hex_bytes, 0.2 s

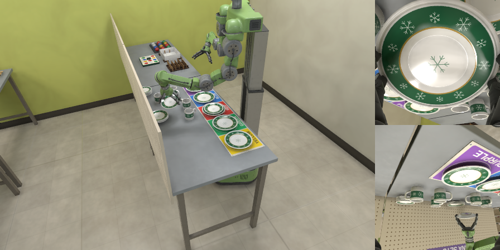R 68 945 2221, -42 74 -52, 78 0 -63, 126, tips 18 -101 127, 18 102 128, -18 102 128, -18 -102 129. L -201 965 1561, 11 95 28, -96 2 29, 126, tips 19 76 145, 18 -75 146, -18 -75 146, -18 75 146. Base. Camera 1919, -4 61 79, 100 7 0

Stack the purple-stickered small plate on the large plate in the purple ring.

80080080080080080000080080080080080080080080080080080080071F6D97DB82A6F97340CA800800800800800800800800800800800800800800800
